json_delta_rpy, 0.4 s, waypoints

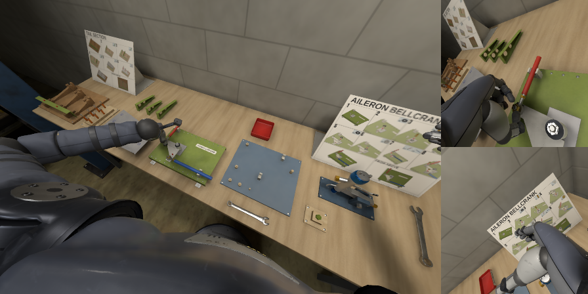R 461 -384 359, 58 69 -43, 63 -72 -29, 96, tips 15 -12 123, 21 106 124, 4 106 125, -13 107 122, -28 104 102. L 450 403 44, 1 -1 -100, -76 -65 0, 9, tips 18 -30 106, 18 -64 108, 7 -43 74, -10 -40 66, -21 -39 59. Base. Head 17 56. Camera 118 21 613, 54 16 -83, 29 -96 0

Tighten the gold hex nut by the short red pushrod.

{"right": {"position": {"x": 0.5, "y": -0.1, "z": -0.2}}, "left": {"position": {"x": -1.2, "y": -0.9, "z": -0.7}, "rotation": {"roll": 0.7, "pitch": 0.4, "yaw": 38.4}, "grip": 0.10, "thumb": {"thumb_x": 0.0, "thumb_y": -0.1, "thumb_z": 0.0}, "middle": {"middle_x": 0.0, "middle_y": 0.0, "middle_z": -0.7}, "ring": {"ring_x": -0.1, "ring_y": 0.1, "ring_z": 0.3}, "little": {"little_x": 0.5, "little_y": 0.8, "little_z": -0.5}}, "base": {"forward": 0.2, "left": 0.0, "turn_left": 0.0}}
